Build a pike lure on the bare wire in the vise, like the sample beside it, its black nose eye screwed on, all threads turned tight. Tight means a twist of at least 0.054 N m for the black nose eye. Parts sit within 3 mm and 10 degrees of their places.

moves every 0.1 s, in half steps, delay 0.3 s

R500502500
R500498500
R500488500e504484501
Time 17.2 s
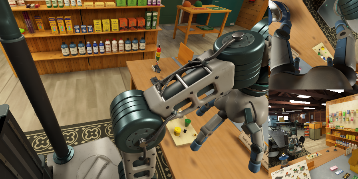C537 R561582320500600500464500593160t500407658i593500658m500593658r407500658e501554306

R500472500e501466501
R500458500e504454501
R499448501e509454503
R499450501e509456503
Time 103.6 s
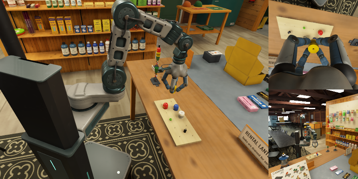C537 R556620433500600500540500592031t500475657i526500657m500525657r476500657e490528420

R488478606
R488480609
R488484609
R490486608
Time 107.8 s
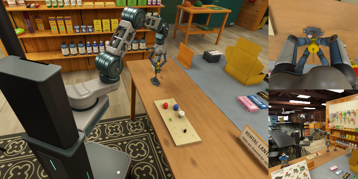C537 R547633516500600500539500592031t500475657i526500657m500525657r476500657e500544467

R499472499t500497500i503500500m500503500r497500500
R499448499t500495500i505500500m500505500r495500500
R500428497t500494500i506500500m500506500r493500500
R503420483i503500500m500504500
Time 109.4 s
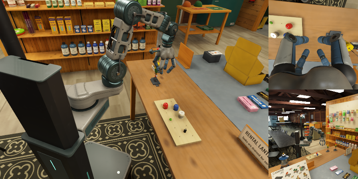C537 R551624471500600500547500588045t500468657i533500657m500532657r468500657e495531436

R508572412500506500500
R507570428499506499500
R505564443499506499500
R503550460499506499500
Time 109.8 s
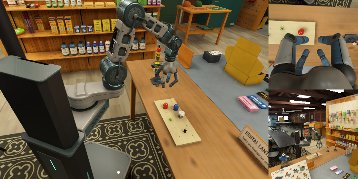C537 R552635453500600501551500586045t500468657i533500657m500532657r468500657e497531430

R501538473500504500500
R501520487
R500508497
hold
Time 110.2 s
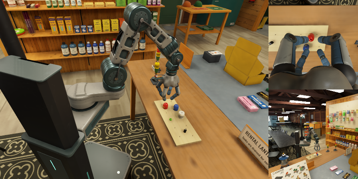C537 R554649440500600500554500584045t500468657i533500657m500532657r468500657e505534425

R499502501
hold
R500510500
R500524500
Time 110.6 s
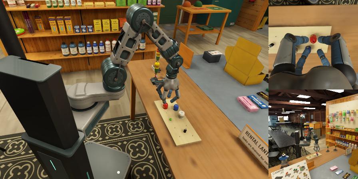C537 R554651439500600500555500584045t500468657i533500657m500532657r468500657e506534425

R500538500
R499548501
R499546501
R500538500
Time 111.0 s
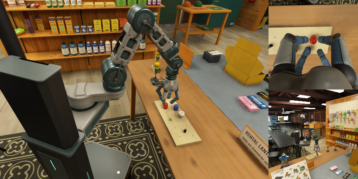C537 R554654439500600500555500584045t500468657i533500657m500532657r468500657e507535426

R501528499
R500518500
R500510500
hold
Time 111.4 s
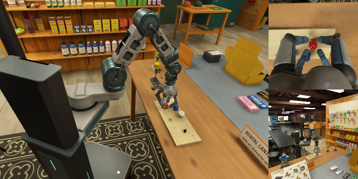C537 R553662439500600500555500584045t500468657i533500657m500532657r468500657e513539428

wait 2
Rt500504500i495500500m500495500r505500500
hold
Rt500504500m500495500r505500500
Rt500504500i495500500m500495500r505500500
Rt500504500m500495500r505500500
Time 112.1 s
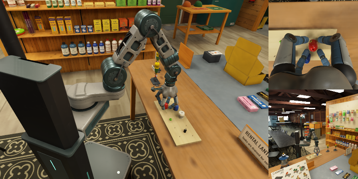C537 R553664439500600500555500584041t500470657i531500657m500530657r470500657e515540428

Rt500504500i495500500m500495500r505500500
Rt500504500i495500500m500495500r505500500
Rt500499500i498500500m500500499r501500500
Rt500502499i496500498m500495498r505500498
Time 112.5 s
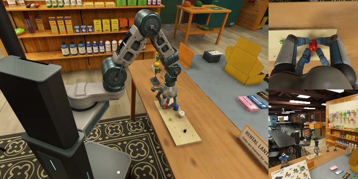C537 R553664439500600500555500584031t500475657i525500657m500524657r476500658e515540428

Rt500505498i493500496m500492496r508500496
R500502500
R500498500
R500492500
R500482500
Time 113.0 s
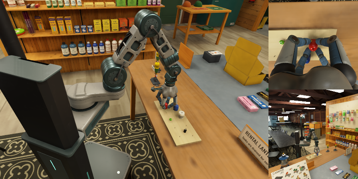C537 R553663439500600500555500584027t500476657i524500657m500522657r477500657e515540428

R500468503500502500500
R499450507500506500500
R499430518500508500500
R497414531500512500500
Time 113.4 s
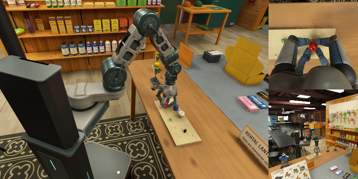C537 R554659439500600500555500583027t500476657i524500657m500522657r477500657e512538427

R496408547499514501500
R495410559499516501500
R495418571500516500500
R494426581500514500500
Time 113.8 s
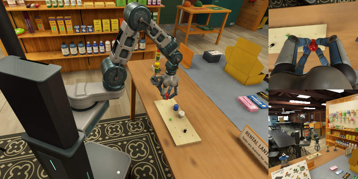C537 R553645444500600500560499580027t500476657i524500657m500522657r477500657e503533427

R492432588499514501500
R492440593500514503500
R492448596501516501500
R492454599500516500500
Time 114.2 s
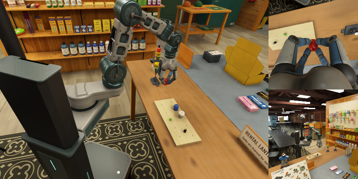C537 R551625461500600500570500572027t500476657i524500657m500522657r477500657e493530434

R491460603500514500500
R490466605500514500500
R491472606500514500500
R491478606501514499500
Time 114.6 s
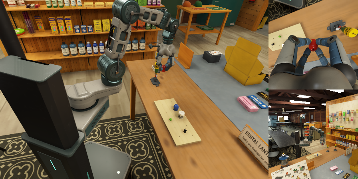C537 R550616479500600500577500564027t500476657i524500657m500522657r477500657e492531441

R491486603501514499500
R492494591503514500500
R495500574501514501500
R496502552500510500500
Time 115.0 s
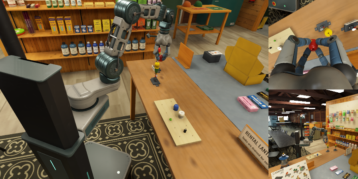C537 R548609504500600499584500555027t500476657i524500657m500522657r477500657e494535457

R496504533501506499500
R497504514
hold
hold
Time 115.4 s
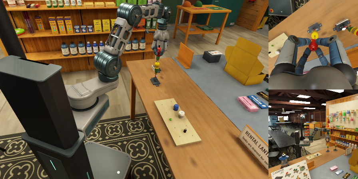C537 R546609516500600500587500548027t500476657i524500657m500522657r477500657e495540466

hold
R500508500
R503516500
R503520500
R501518499
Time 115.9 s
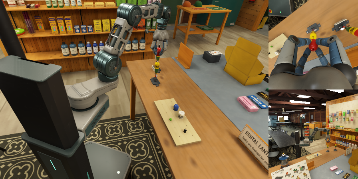C537 R546609516500600500588500548027t500476657i524500657m500522657r477500657e495540465

R499514499
R500514500
R500518500
R500526500
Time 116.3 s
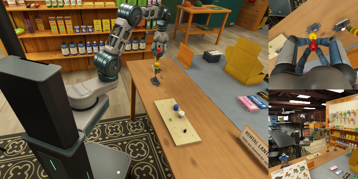C537 R547612516500600500588500548027t500476657i524500657m500522657r477500657e496540466

R500542500
R500554500t500504498i494499498m500494498
R500546500
R500528500
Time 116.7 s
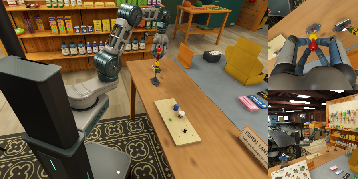C537 R547616516500600500588500548027t500476657i524500657m500522657r477500657e496540466

hold
R500506500
hold
hold
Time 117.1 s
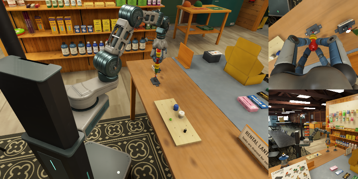C537 R547624516500600500588500548027t500476657i524500657m500522657r477500657e497542467

R500500500t500503498i495500498m500495498r506500497
R500498500t500501499i498500499m500498499r502500499
R500486500t500499500i501500500m500501500r499500500e501498493
R499472499t500497500i503500500m500503500r497500500e500496489
R501452493500496500500t500496500i504500500m500504500r496500500
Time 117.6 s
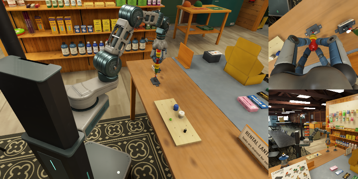C537 R547624516500600500588500548028t500476656i524500657m500523657r477500657e497542467

R501440490500492500500
R501458493t500498501m500504500r496500500
R501486496
Ri501500500
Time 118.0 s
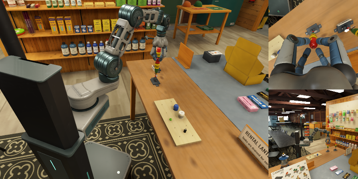C537 R547618516500600500587500549033t500473656i527500657m500525657r475500657e497541465

hold
hold
R510500453500492500500t500505500i496500500m500495500r505500500
R519498407500484500500
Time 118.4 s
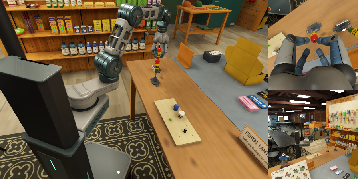C537 R547613515500600500586500551039t500471657i529500657m500529657r471500657e496540464

R525500381500480500500t500505500i496500500r505500500
R522508384499480501500t500504500i496500500m500496500r505500500
R522516390499480501500t500503499i496500499m500496499r504500499
R523518385500480500500t500511495i483500493m500483493r516500493
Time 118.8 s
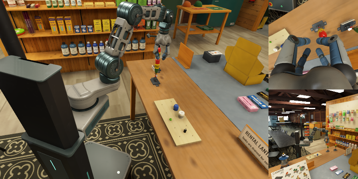C537 R551612499500600501581499559030t500476657i525500657m500525657r475500657e496535454

R523522385500480500500t500504499i495500498m500495498r506500498
R522524390499480501500t500508497i488500494m500488494r513500494
R522528390499480501500t500494503i507500504m500508504r492500504
R523530388499480499500m500508504
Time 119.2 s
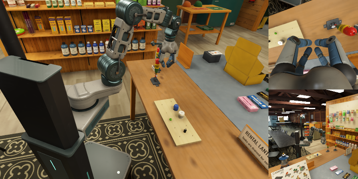C537 R555615478500600501573499569013t500483655i516500654m500515654r485500654e495533444

R522532390499482499500r491500504
R520534391500482500500
R520536391500480500500
R523538391500480500500
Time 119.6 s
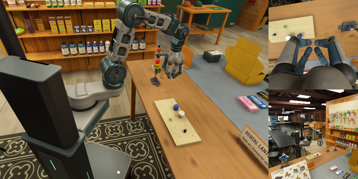C537 R560622452500600500560500580022t500479657i520500657m500520657r480500657e497531429

R522542392499480499500
R520546394497480500500
R522548395500480500500
R522550398500480500500
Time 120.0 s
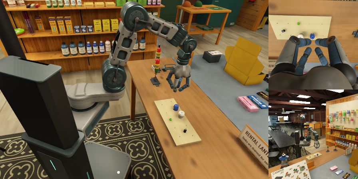C537 R564628433500600501550499587024t500478657i521500657m500521657r479500657e500532421

R520556399499480499500
R519560404499480499500
R515558416500482500500
R514552432500482500500
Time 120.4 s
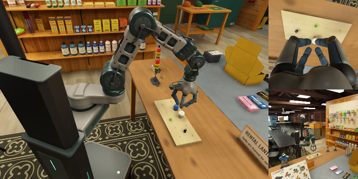C537 R569638411499600501536500593024t500478657i521500657m500521657r479500657e507534411

R510542453499484499500
R507530470499488499500
R501518484
hold
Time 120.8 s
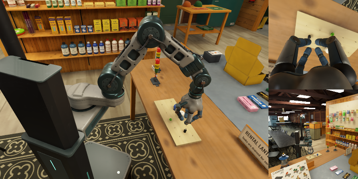C537 R572650393499600500522500598024t500478657i521500657m500521657r479500657e517541400

R500502500
hold
hold
R500516500
R500532500
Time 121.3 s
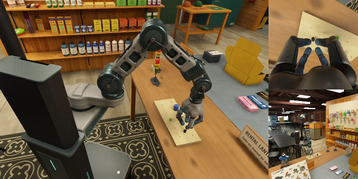C537 R572652391499600500520500598024t500478657i521500657m500521657r479500657e518542398

R500546500
R500548500
R500542500
R500532500
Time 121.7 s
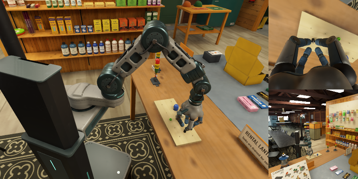C537 R573656391499600500520500598024t500478657i521500657m500521657r479500657e520543398

R500522500
R500514500
hold
hold
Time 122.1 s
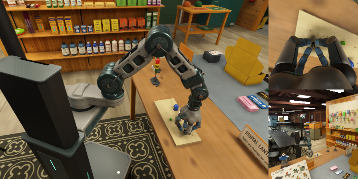C537 R573664391499600500520500598024t500478657i521500657m500521657r479500657e524548398

hold
Rt500505500i495500500m500496500r505500500
hold
Rt500505500i495500500m500495500r505500500
Rt500505500i495500500m500495500r505500500
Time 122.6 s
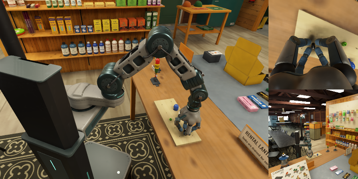C537 R573665391499600500520500598023t500479658i521500657m500521657r479500657e525548398

Rt500505500i495500500m500495500r505500500
Rt500503500i497500500m500495500r501500500
Rt500503498i495500497m500496497r504500497
Rt500506497i491500495m500491495r509500495
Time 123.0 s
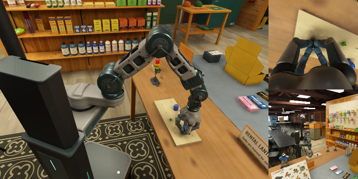C537 R573665391499600500520500598012t500485658i515500658m500516658r485500658e525548398

Rt500506496i490500494m500491494r510500494
R500498500i491500495r509500495
R500490500m500492496r509500496
R500482500
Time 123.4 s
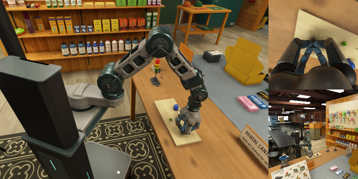C537 R572665391499600500520500598009t500486658i514500657m500515657r486500657e525548398

R499468504500496500500
R497450511500490500500
R495432525500480500500
R492420542500472500500e449458517
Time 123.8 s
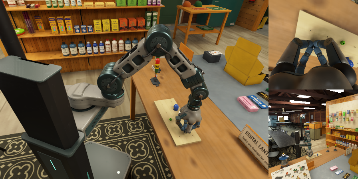C537 R573661391500600500519500598009t500486657i514500657m500515657r486500657e522546398

R489416559500468500500
R485422569500468500500
R484432582501468501500
R484440588501466501500
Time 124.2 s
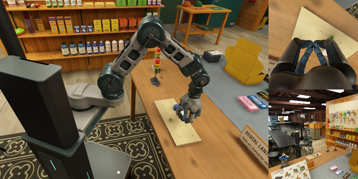C537 R571645399500600500501500600009t500486657i514500657m500515657r486500657e513538402

R482446589501466501500
R481452593500468500500
R480456598500468500500
R480460601499466501500
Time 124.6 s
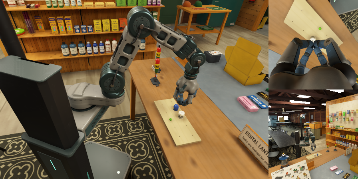C537 R568632415500600500480500598009t500486657i514500657m500515657r486500657e506534408

R480464601500466503500
R480470603501468501500
R480472603501468501500
R478474605500466500500
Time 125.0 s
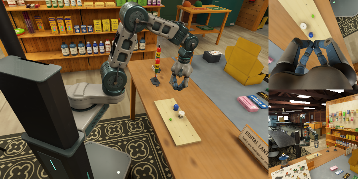C537 R563622438500600500454500589009t500486657i514500657m500515657r486500657e499531418

R478478605500466500500
R478482605500468500500
R478484605500468500500
R480486606501466501500
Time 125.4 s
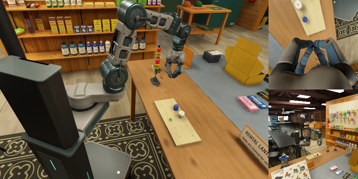C537 R559616457500600500437500577009t500486657i514500657m500515657r486500657e498531425

R480488606503466500500
R478490605501468499500
R477492606500468500500
R475496608500466500500
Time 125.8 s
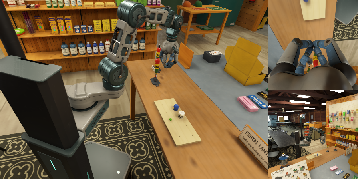C537 R555613479499600500420500560009t500486657i514500657m500515657r486500657e498533436

R480500601500466500500
R482502589501468499500
R485502572503472500500
R489504554501476501500
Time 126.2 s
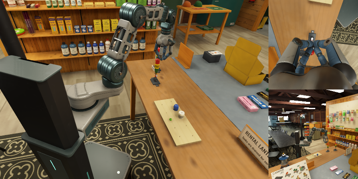C537 R550611501500600500408500539009t500486657i514500657m500515657r486500657e499536449

R495504531500486500500
R497504514
R497502503501498499500
hold
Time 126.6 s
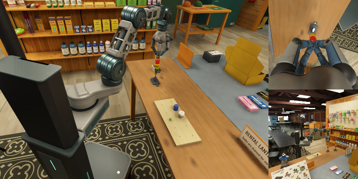C537 R547611515499600500402499521009t500486657i514500657m500515657r486500657e501541460

hold
R501508499
R501514499
R501518499
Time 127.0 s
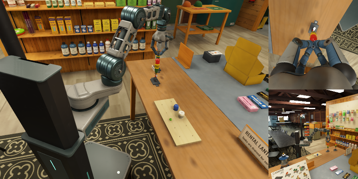C537 R547611516500600500402500519009t500486657i514500657m500515657r486500657e500542461

R500516500
R500514500
R500514500
R500514500
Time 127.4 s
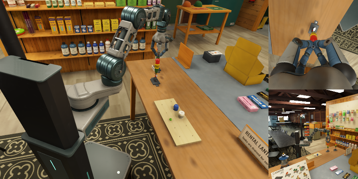C537 R547614516500600500402500519009t500486657i514500657m500515657r486500657e501542461

R500512500
hold
R501504499
Rt500504498m499491495r509500495
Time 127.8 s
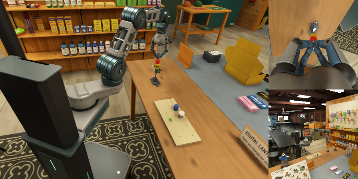C537 R547616516500600500402500519009t500486657i514500657m500515657r486500657e501543461

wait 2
R501504499500502500500t500507496i487501493m499487493r514501492
R501502499500506500500t500510495i483501491m499483491r517501490
R500502500500512500500m499483490r518501490
R500502500500522500500i483501490m499483490
R501502499500556500500
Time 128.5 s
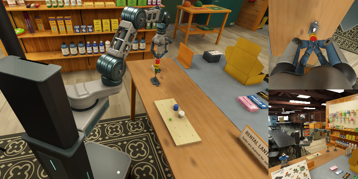C537 R547616516500600500402500521009t500487656i514500657m500514657r486500657e501542461

R501502499500592500500m499483491
R500502500500610500500
R501502501500614500500
R503502500500614500500e497500503
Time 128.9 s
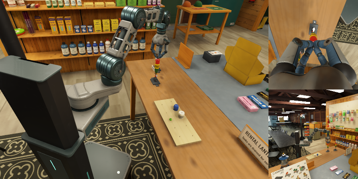C537 R547616516500600500412500548008t500487657i513500657m500514656r486500657e500542462

R503502500500614500500
R501502499500614500500
R503502500500614500500
R503502500500614500500
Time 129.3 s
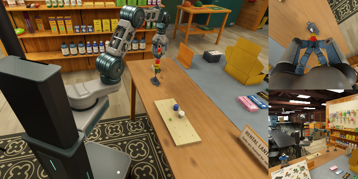C537 R547616516500600500484500599008t500487657i514500657m500514657r487500656e499542463

R503502500500614500500
R503502500500614500500
R503502500500614500500
R503502500500614500500
